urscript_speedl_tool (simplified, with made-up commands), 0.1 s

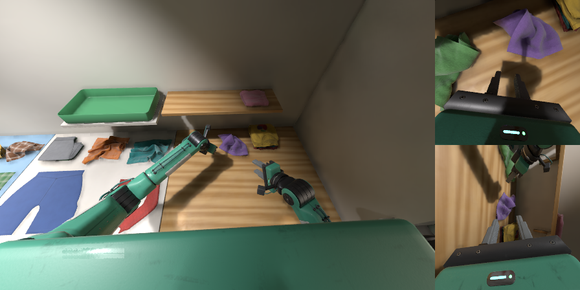R 172 564 322, -39 53 75, -24 -85 47, 41. L -34 696 517, 28 87 41, 85 -2 -53, 31. Base. Head -3 52. Camera 792, 0 78 62, 100 0 0

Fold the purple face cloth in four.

right: speedl(in_tool([0.000, 0.000, 0.000, 0.00, 0.00, 0.00]), a=5)
right: rq_move(161)
left: speedl(in_tool([0.087, 0.014, 0.126, -0.03, 0.06, -0.06]), a=5)
left: rq_move(184)
set_base([0.000, 0.000, 0.00])
set_head([0.00, 0.00])
